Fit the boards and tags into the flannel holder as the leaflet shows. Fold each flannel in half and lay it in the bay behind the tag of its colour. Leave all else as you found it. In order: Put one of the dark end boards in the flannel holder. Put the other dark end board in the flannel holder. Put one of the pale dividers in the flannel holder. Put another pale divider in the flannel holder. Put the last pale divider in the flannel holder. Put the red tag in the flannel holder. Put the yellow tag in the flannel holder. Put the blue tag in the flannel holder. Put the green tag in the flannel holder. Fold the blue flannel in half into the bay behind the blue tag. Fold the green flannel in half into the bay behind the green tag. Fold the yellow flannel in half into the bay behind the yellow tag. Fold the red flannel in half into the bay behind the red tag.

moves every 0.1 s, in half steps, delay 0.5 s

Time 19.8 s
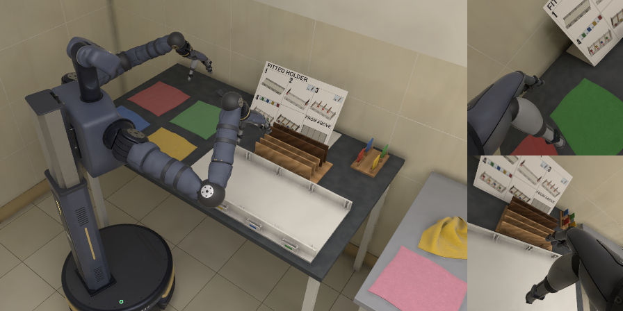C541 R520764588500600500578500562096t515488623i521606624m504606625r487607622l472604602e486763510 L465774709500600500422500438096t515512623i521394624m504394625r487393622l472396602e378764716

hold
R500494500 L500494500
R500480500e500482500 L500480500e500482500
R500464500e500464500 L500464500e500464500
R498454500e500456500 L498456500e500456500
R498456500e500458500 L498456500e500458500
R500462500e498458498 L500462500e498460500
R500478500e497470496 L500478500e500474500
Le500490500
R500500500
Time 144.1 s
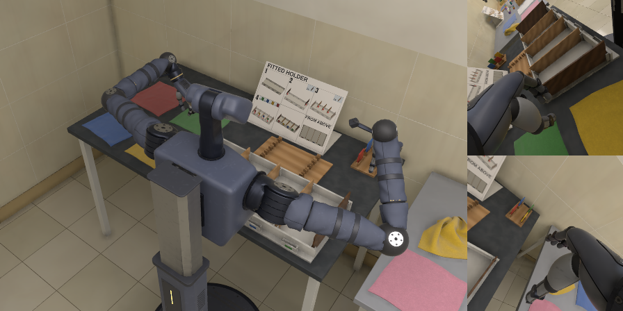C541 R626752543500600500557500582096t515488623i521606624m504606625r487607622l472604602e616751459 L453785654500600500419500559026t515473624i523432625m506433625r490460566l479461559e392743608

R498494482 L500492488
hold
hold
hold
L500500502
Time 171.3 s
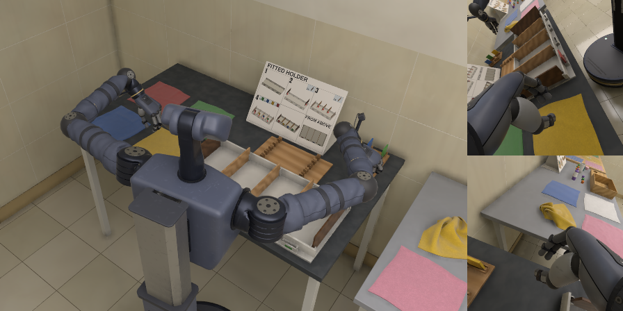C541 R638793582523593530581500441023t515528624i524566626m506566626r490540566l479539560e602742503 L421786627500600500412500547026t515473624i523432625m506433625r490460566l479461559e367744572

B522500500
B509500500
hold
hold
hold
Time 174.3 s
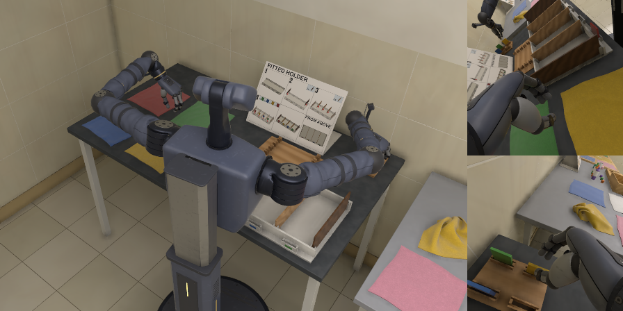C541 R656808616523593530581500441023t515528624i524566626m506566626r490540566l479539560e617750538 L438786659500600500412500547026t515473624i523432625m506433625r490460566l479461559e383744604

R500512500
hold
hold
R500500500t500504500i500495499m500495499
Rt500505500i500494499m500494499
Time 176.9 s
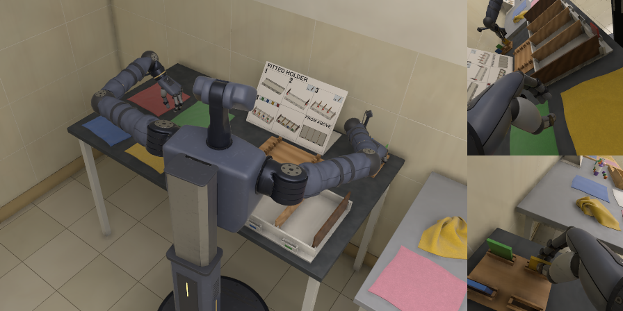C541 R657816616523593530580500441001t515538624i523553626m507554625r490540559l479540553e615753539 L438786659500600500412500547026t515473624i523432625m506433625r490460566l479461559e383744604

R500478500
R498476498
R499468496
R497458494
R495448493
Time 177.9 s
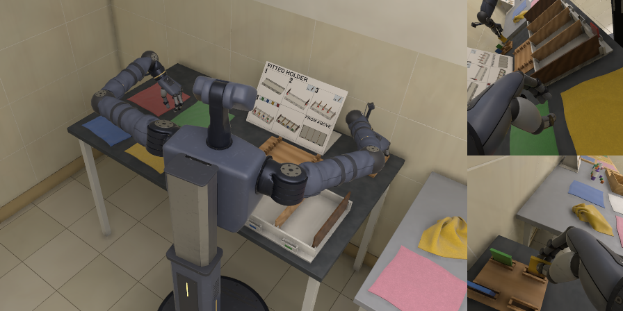C541 R656803615523593530581500441001t515538624i523554626m506554625r490542556l478541551e618746536 L438786659500600500412500547026t515473624i523432625m506433625r490460566l479461559e383744604

hold
hold
B493500500
B482500500
B469500500
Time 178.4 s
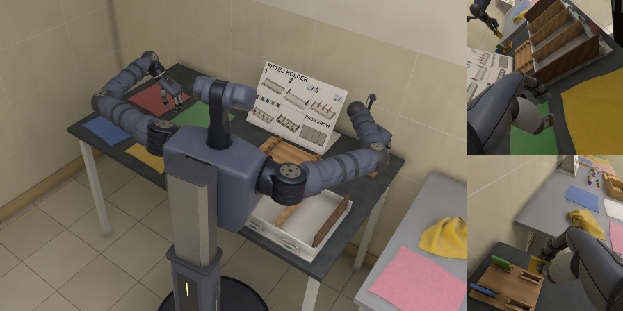C541 R655795614523593530581500441001t515538624i523554626m506554625r490542556l478541551e619743535 L438786659500600500412500547026t515473624i523432625m506433625r490460566l479461559e383744604

B458500500
B449500500
B443500500
B439500500
B438500500
B441500500
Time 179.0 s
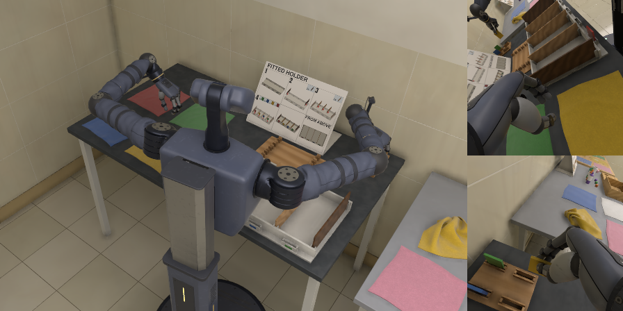C541 R652796608522593530580499441001t515538624i523554626m506554625r490542556l478541551e615743528 L435786653500600500412500547026t515473624i523432625m506433625r490460566l479461559e380744598

B446500500
B454500500
B464500500
B475500500
B488500500
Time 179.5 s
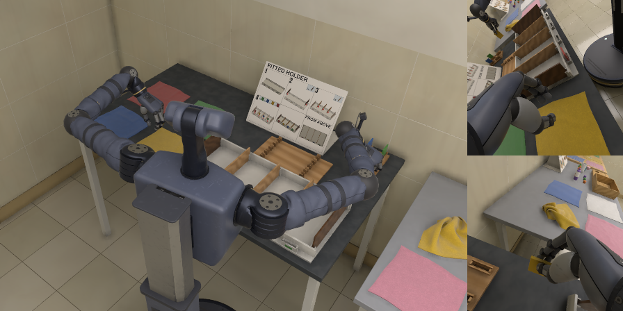C541 R636795576523593530581500441001t515538624i523554626m506554625r490542556l478541551e598743494 L418786621500600500412500547026t515473624i523432625m506433625r490460566l479461559e363744564

hold
hold
R492502503500496500500 B500500500
R474496497500492500500
R461492493500488500500
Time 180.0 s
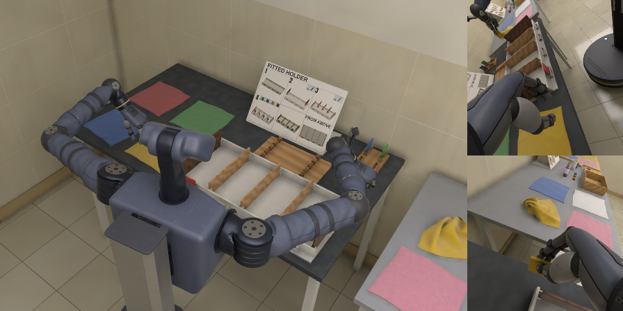C541 R627794558523593530581500441001t515538624i523554626m506554625r490542556l478541551e591743479 L409785603501600500412500547026t515473624i523432625m506433625r490460566l479461559e355744549

R452494498500482500500
R441496503500478500500
R429494501500474500500t502520492i498489495m499491496r500501500
R415492500500470500500
R404492498500468500500
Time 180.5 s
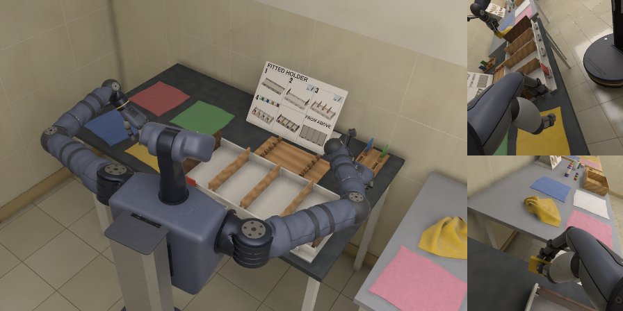C541 R624795558522593531582500443001t515538624i523554626m506554625r490542556l478541551e591743477 L409786603500600500412500547026t515473624i523432625m506433625r490460566l479461559e355744548

R404492498500466500500
R405492500500464500500
R407496501500466500500
R405500498500466500500
R404500498500466500500
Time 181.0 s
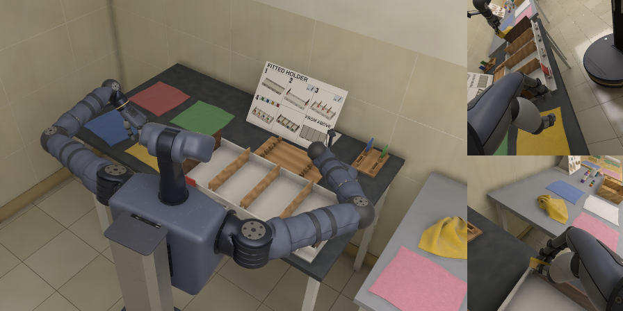C541 R603793558514592535594499466001t515537624i524553625m505554625r490543556l478541551e593742472 L409786603500600500412500547026t515473624i523432625m506433625r490460566l479461559e355744548

R403500500500466500500
R405502500500466500500
R405502500500466500500
R405500500500466500500
R403500500500464500500
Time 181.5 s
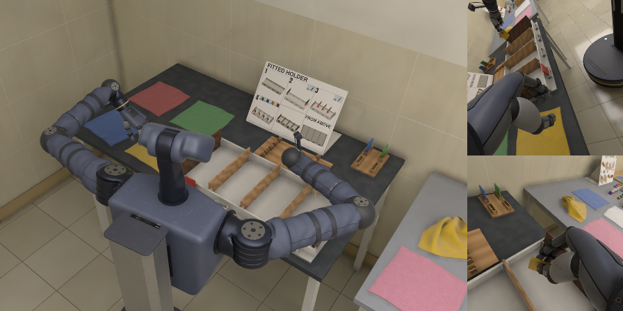C541 R576792558503592538600498498001t515537624i524553625m505554625r490543556l478541551e593742473 L409786603500600500412500547026t515473624i523432625m506433625r490460566l479461559e355744548

R403500500500464500500
R405500500500466500500
R405502500500466500500
R405502500500466500500e470492543
R405500500500466500500e466492544
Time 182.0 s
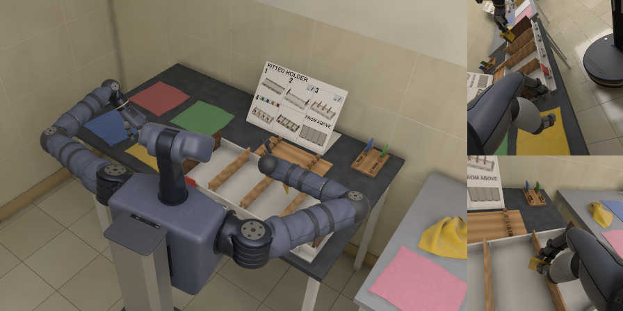C541 R548792558491592537595497531001t515537624i524553625m505554625r490543556l478541551e589742481 L409786603500600500412500547026t515473624i523432625m506433625r490460566l479461559e355744548

R405498500500466500500e467498542
R407500501500466500500e463502542
R413504501500468500500e465502538
R432516498500476500500e472512529
R451532492500484500500
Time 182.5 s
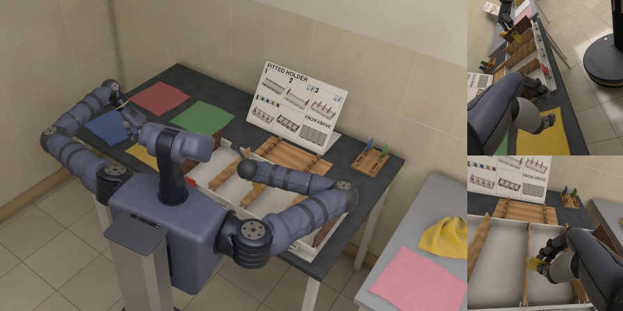C541 R521792558480592532580496560001t515537624i524553625m505554625r490543556l478541551e581742492 L409786603500600500412500547026t515473624i523432625m506433625r490460566l479461559e355744548

R473540491500492500500
R489542493
R497536494
R499530496
R500528498
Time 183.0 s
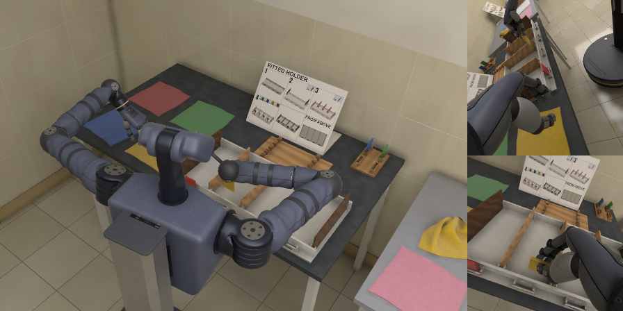C541 R498795558472593525560496580001t515537624i524553625m505554625r490543556l478541551e573744502 L409786603500600500412500547026t515473624i523432625m506433625r490460566l479461559e355744548

R500526500
R500522500
R500518498
R500510500
R500504500
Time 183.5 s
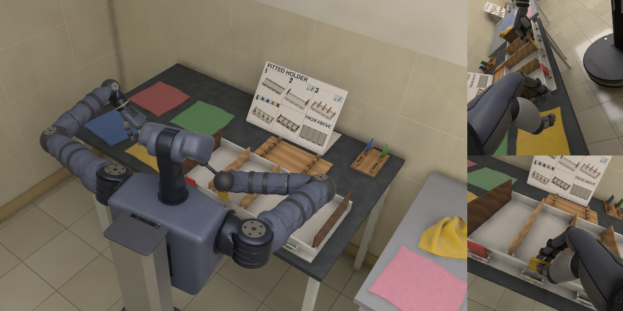C541 R495805556472593525558496581001t515537624i524553625m505554625r490543556l478541551e571750503 L409786603500600500412500547026t515473624i523432625m506433625r490460566l479461559e355744548

hold
hold
R500500500
R498500502498502502500
R498500502496502503500
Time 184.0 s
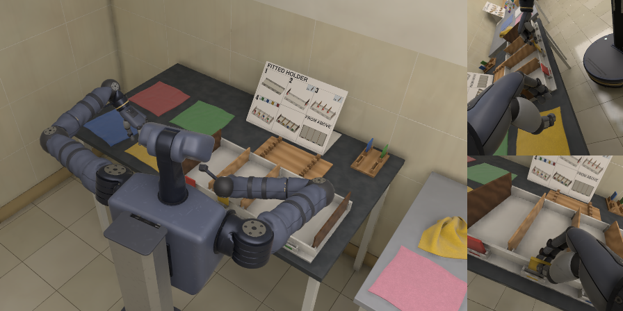C541 R495810556472593525558496581001t515537624i524553625m505554625r490543556l478541551e571753502 L409786603500600500412500547026t515473624i523432625m506433625r490460566l479461559e355744548

R498500502496502501500
R500500502496502501500
R498500502496502501500
R498500502496502501500
R498500500496502501500
R500500502496502501500
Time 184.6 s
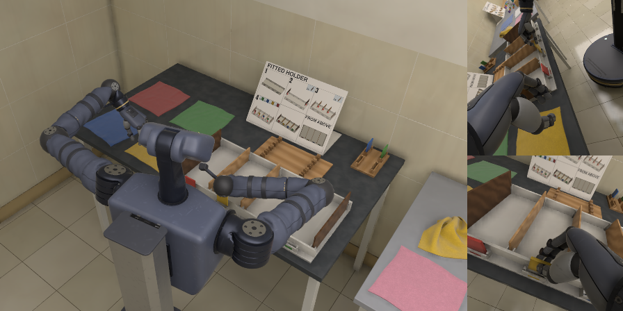C541 R495810556471593523560499580001t515537624i524553625m505554625r490543556l478541551e570753503 L409786603500600500412500547026t515473624i523432625m506433625r490460566l479461559e355744548

R500500502496502501500
R500504500
R500506500
hold
hold
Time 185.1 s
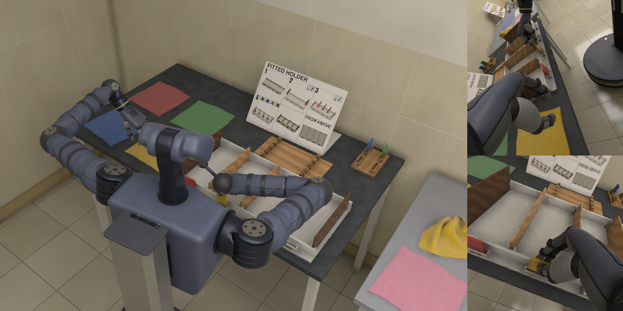C541 R494810557470593520561503579001t515537624i524553625m505554625r490543556l478541551e570753503 L409786603500600500412500547026t515473624i523432625m506433625r490460566l479461559e355744548

hold
R500502500
R500504500
R498506498
R500506498
R500506500
R500506500
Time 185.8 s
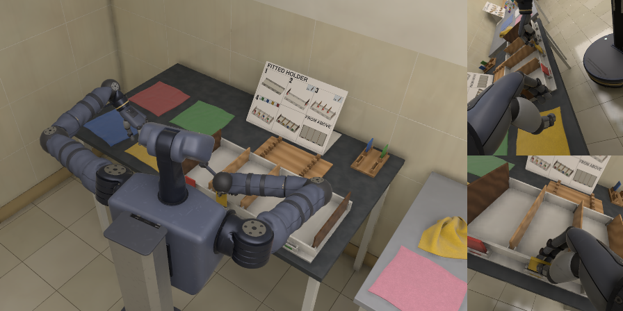C541 R494811557470593519561504579001t515537624i524553625m505554625r490543556l478541551e569753504 L409786603500600500412500547026t515473624i523432625m506433625r490460566l479461559e355744548

hold
Rt504521491
hold
hold
R500502500
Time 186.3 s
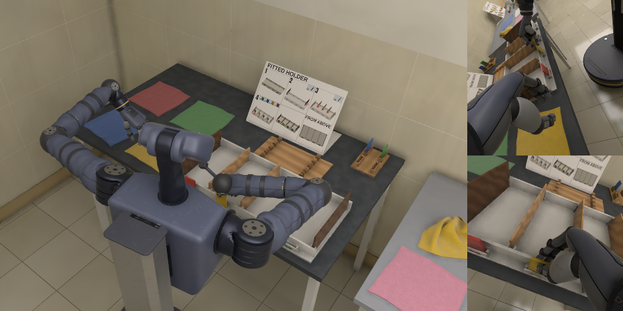C541 R494813557470593519561504579001t515537624i524553625m505554625r490543556l478541551e569754504 L409786603500600500412500547026t515473624i523432625m506433625r490460566l479461559e355744548

R500506500
R500508498498500502500
R500508498
R500508500500500500500
R500508500
R500506500
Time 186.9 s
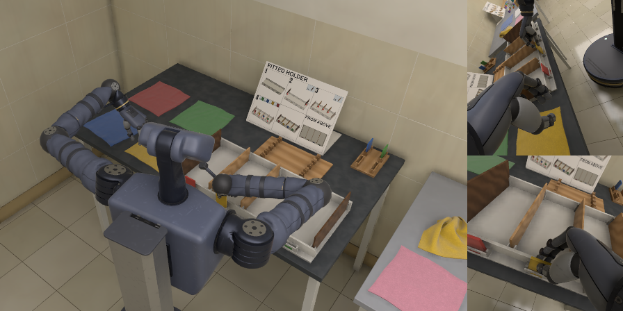C541 R494813557470593519561504579001t515538624i524553625m505554625r490543556l478541551e569754504 L409786603500600500412500547026t515473624i523432625m506433625r490460566l479461559e355744548

R500506500
R500508498
R500506498
R500504500
hold
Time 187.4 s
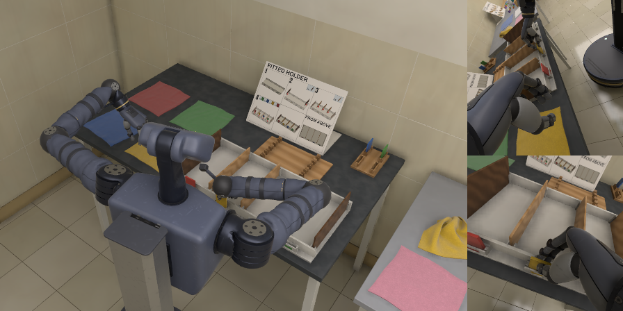C541 R494816557469593518561505579001t515538624i524553625m505554625r490543556l478541551e569756503 L409786603500600500412500547026t515473624i523432625m506433625r490460566l479461559e355744548

hold
R500500498t502515495i498492497m500492496
R500498498t501505499i499497499m500497499
R500498500t500499500i500501500m500501500
Rt500498500i500502500m500502500
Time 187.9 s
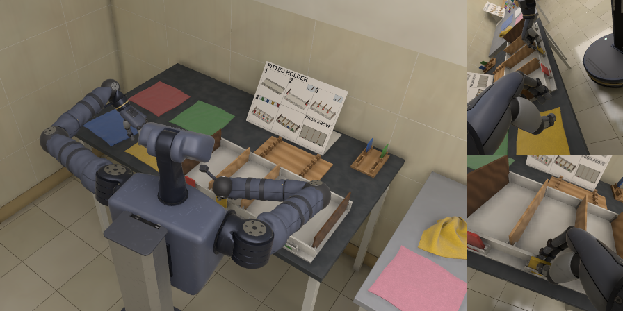C541 R494817557469593518561505579001t515538624i524553625m505554625r490543556l478541551e569756503 L409786603500600500412500547026t515473624i523432625m506433625r490460566l479461559e355744548

Rt500498500i500503500m500503500
Rt500497500i500504500m499504500
Rt500492500i500510500m500510500r500500503l500499503
Rt500494500r500499504
Rr500498507l501498506
Rr500499504l501499503
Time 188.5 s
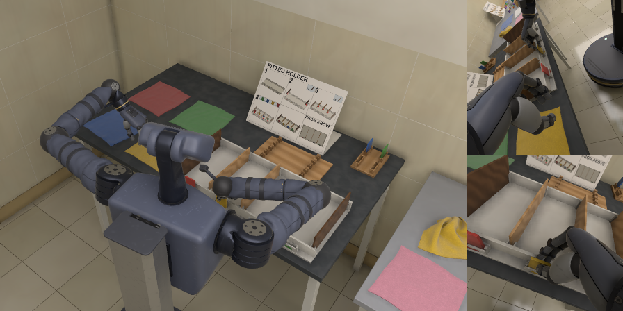C541 R494816557469593518561505579005t515535624i524554625m506555626r490543556l478541551e569756503 L409786603500600500412500547026t515473624i523432625m506433625r490460566l479461559e355744548

R500490500i500501500m501500500r500501503
R500476500r500500502l500500502
R500462500r500500502
R500452498
R500446498r500499501l500500502
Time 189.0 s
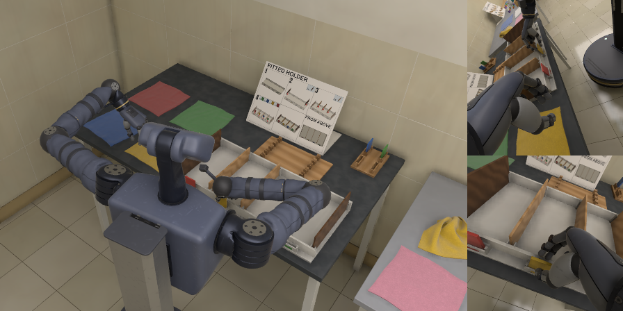C541 R494816557469593518561505579022t515528624i524565625m506566626r490541562l478539556e569756503 L409786603500600500412500547026t515473624i523432625m506433625r490460566l479461559e355744548

R500446500r500499501
R506448501r500499501l501500501
R510450501500502500500
R528460501500510500500
R552474502500520500500
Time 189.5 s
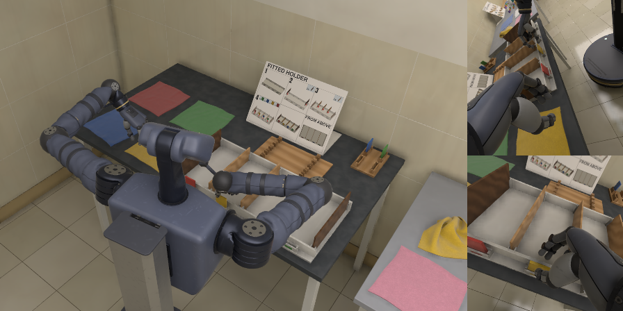C541 R494807557469593518561505579023t515528624i524566625m507566626r490541565l478539558e570750504 L409786603500600500412500547026t515473624i523432625m506433625r490460566l479461559e355744548

R572488503500528500500
R584496504500532498500
R588500505500532498500
R588500505500532498500
R588500505500534498500
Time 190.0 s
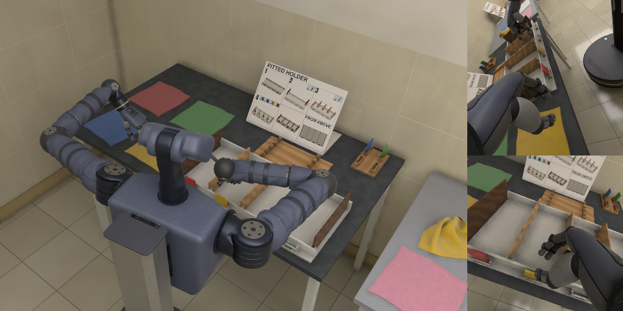C541 R499794557470593520566505575023t515528624i524566625m507566626r490540566l479539559e573743501 L409786603500600500412500547026t515473624i523432625m506433625r490460566l479461559e355744548

R590500505500534498500
R590500505502534498500
R588500505502534498500
R588500505500534498500
R588500505500534498500
